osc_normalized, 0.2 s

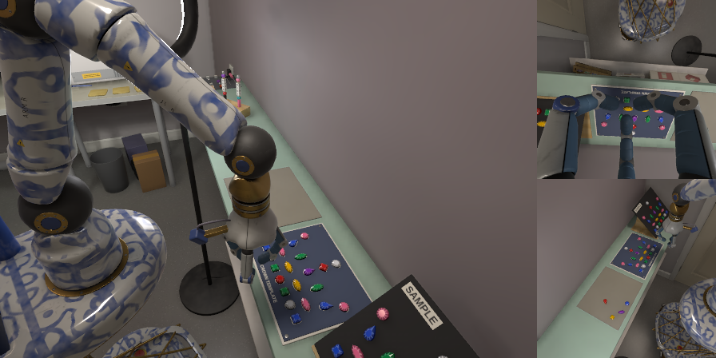R 282 -275 976, -1 0 -100, 77 64 0, 22, tips 0 -19 132, 16 9 132, -16 10 132. Base. Camera 43 -568 1467, 55 58 -60, 73 -68 1

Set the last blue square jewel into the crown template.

done
